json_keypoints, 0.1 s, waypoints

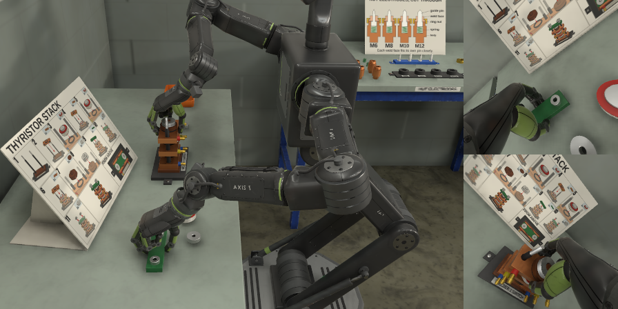R 432 13 122, 0 -9 -100, 100 3 0, 47, tips 15 15 125, 24 78 126, 6 77 125, -10 40 60, -21 39 55. L 424 400 14, 1 1 -100, -100 5 -1, 31, tips 16 -29 123, 23 -75 125, 6 -74 123, -10 -40 62, -21 -39 56. Base. Camera 290 1220 755, -3 -86 -51, -100 3 2
{"right": {"points": [431.5, 22.8, 241.9, 397.9, 11.6, 122.4, 465.3, 13.6, 122.3], "thumb": [15.0, 15.0, 124.6], "index": [24.2, 77.6, 125.5], "middle": [6.0, 77.4, 125.0], "ring": [-9.9, 40.3, 60.4], "little": [-21.1, 39.3, 54.6]}, "left": {"points": [422.9, 398.9, 133.8, 398.8, 401.1, 13.5, 449.9, 398.3, 14.1], "thumb": [16.4, -28.7, 122.6], "index": [23.1, -75.3, 124.9], "middle": [6.4, -74.5, 123.1], "ring": [-9.7, -40.5, 62.2], "little": [-21.0, -39.3, 55.9]}, "base": [0.0, 0.0, 0.000]}

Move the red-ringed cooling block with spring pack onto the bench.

{"right": {"points": [430.7, 22.1, 242.5, 404.0, 11.4, 122.9, 457.9, 13.1, 122.8], "thumb": [19.0, 57.0, 110.4], "index": [21.8, 53.4, 120.1], "middle": [5.4, 55.1, 117.9], "ring": [-9.9, 40.4, 59.1], "little": [-20.7, 39.1, 54.5]}, "left": {"points": [422.9, 399.1, 138.2, 383.6, 402.1, 17.8, 464.9, 397.7, 18.7], "thumb": [15.2, -3.5, 123.8], "index": [24.0, -88.1, 125.2], "middle": [6.3, -87.7, 125.0], "ring": [-9.7, -40.0, 65.6], "little": [-21.2, -39.3, 58.9]}, "base": [0.1, -0.1, 0.000]}
